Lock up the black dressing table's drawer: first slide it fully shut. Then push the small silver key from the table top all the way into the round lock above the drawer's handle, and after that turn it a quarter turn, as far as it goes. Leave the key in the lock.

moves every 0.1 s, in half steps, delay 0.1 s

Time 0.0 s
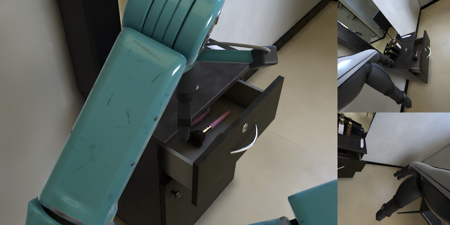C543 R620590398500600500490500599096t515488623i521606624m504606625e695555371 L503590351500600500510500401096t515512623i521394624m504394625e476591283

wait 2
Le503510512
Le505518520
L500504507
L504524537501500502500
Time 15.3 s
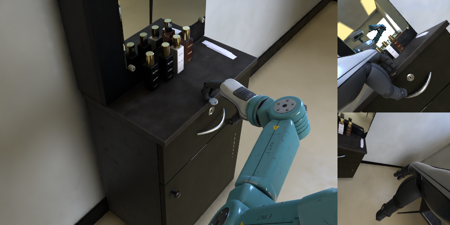C543 R620590398500600500490500599096t515488623i521606624m504606625e695555371 L528660423465585540555553436062t515491624i521413626m504416625e525632322

L497498502504500502500i500504500
L497498502504500502500t500496500i500504500m500504500
L498500504502500503500t500497500i500504500
L498500504502500503500t500496500i500505500m500505500
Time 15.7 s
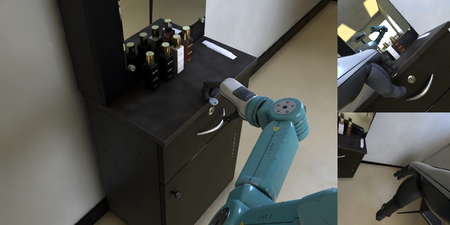C543 R620590398500600500490500599096t515488623i521606624m504606625e695555371 L527659424464583542554556437053t515487624i521418626m504419625e525632322

L498498504504500502500i500505500
L497498502504500502500i500502500m500501500
L497498502504500502500t500492499i500505499m500503499
L498498504502500503500t500497500i500505500m500505500
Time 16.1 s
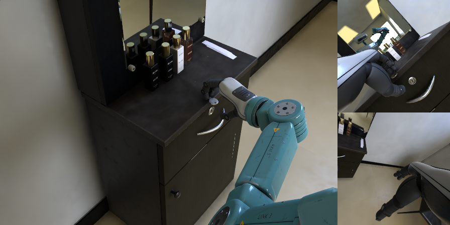C543 R620590398500600500490500599096t515488623i521606624m504606625e695555371 L527659425462581544553558438046t515484624i521422626m504423625e525632322

L498500504502500503500t500496500i500505500
L498500504504500502500i500502500m500501500
L497498502504500502500t500492499i500505499m500502499
L497498502504500502500t500497500i500505500m500505500
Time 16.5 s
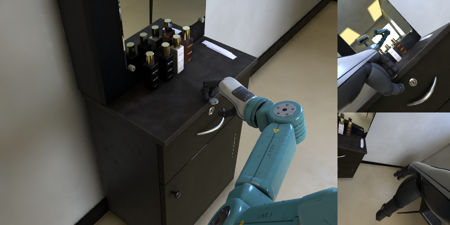C543 R620590398500600500490500599096t515488623i521606624m504606625e695555371 L526659426460579546552561440037t516479624i521427625m504427625e525632322

L498498504504500502500t500497500m500504500
L499498503502500503500t500498501i500503501m500504501
L499498503502500503500i500503500m500504500
L497498502504500502500t500497500i500505500m500505500
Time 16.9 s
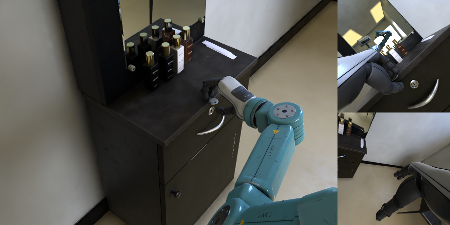C543 R620590398500600500490500599096t515488623i521606624m504606625e695555371 L525658426459578548551563441028t516475624i521432625m504431625e525632322

L497498502504500502500i500502500m500502500
L497498502t500495499i500504499m500501500
L499498503501500502500t499498500i500501500m500501500
L500498500504500502500t500498500i500503500
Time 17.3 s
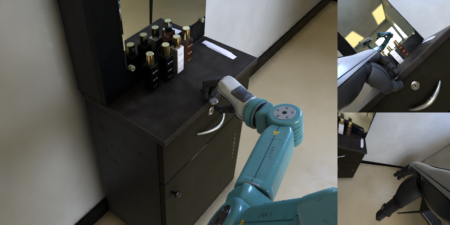C543 R620590398500600500490500599096t515488623i521606624m504606625e695555371 L525658427458576549549565442021t516472624i521436625m505435625e525632322

L501500497511500510500t500493498i500505499m500503499
L501500497520500518500t500499500i500501500m500501500
L502500496525500522500i500498500
L502500496526498524500
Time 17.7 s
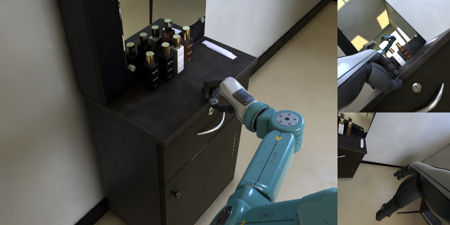C543 R620590398500600500490500599096t515488623i521606624m504606625e695555371 L525657427451566557543575450014t515467623i521440625m505437625e527633322

L502500496526498524500
L505500497525500522500
L504502495525500522500
L504504495526500524500
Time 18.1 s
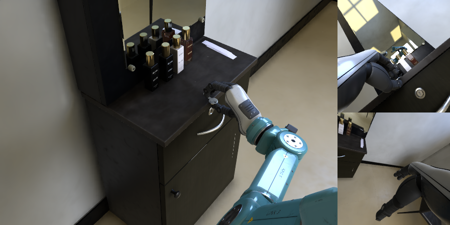C543 R620590398500600500490500599096t515488623i521606624m504606625e695555371 L525656426441545567529589466017t515469624i521437625m505437625e530633324

L504504495526500524500
L504504495524500520500
L503502498515500512500
hold
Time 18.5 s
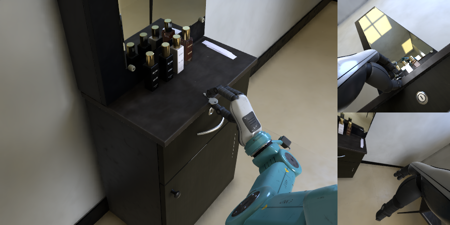C543 R620590398500600500490500599096t515488623i521606624m504606625e695555371 L526656426436524573516597482017t515469624i521437625m505437625e536632328

hold
Lt500498500i500502500m500503500
Lt500496500i500504500m500505500
Li500505500
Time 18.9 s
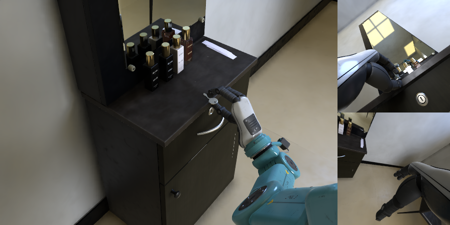C543 R620590398500600500490500599096t515488623i521606624m504606625e695555371 L526656426436521574514598484017t515469624i521437625m505437625e538631329

Lt500496500i500505500m500505500
Lt500496500i500505500m500505500
Li500505500m500505500
Lt500496500i500505500m500505500
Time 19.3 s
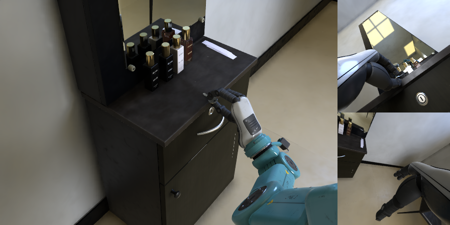C543 R620590398500600500490500599096t515488623i521606624m504606625e695555371 L526656426436521574514598484005t515464624i521443625m505444625e538631329

Lt500496500i500505500m500505500
Lt500496500i500504500
Lt500497499i500503499m500501499
Lt501491496i500506497m500502498
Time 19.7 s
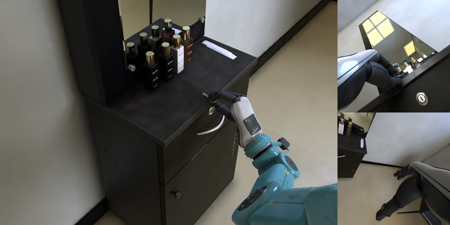C543 R620590398500600500490500599096t515488623i521606624m504606625e695555371 L526656426436521574514598484000t515462625i521447626m505448626e538631329

Lt501485494i499509495m500503497
Lm500504497
L500498500t501485495i499509497m500505498
L507492496495500508500i500509497
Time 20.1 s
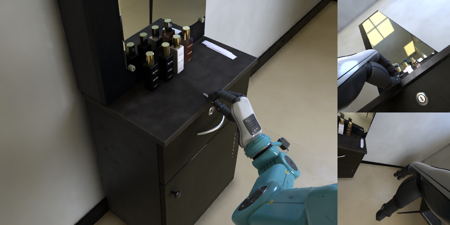C543 R620590398500600500490500599096t515488623i521606624m504606625e695555371 L526656426436521574514598484000t515460624i521448625m504448625e538631329

L513488490490500514500t502486495
L519490488485502518500i499510496
L521492489481502523500
L525496487479502527500
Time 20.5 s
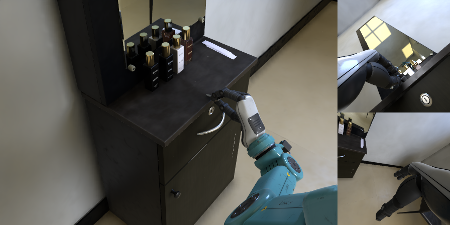C543 R620590398500600500490500599096t515488623i521606624m504606625e695555371 L529654424434520572503597476000t516460624i521448625m504448625e533633325

L525500487478502530500
L525504487478504530500
L523506491477504528500
L516514495477502528500
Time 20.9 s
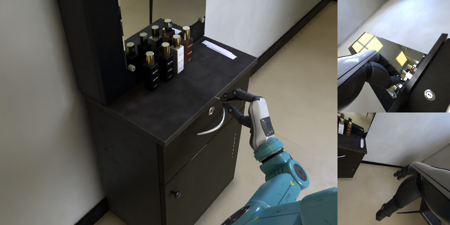C543 R620590398500600500490500599096t515488623i521606624m504606625e695555371 L533654421431518571485591462000t515460624i520448625m504448625e529634322

L512520497478502530500
L508522502478504530500
L507524503477504528500
L505526504477502528500
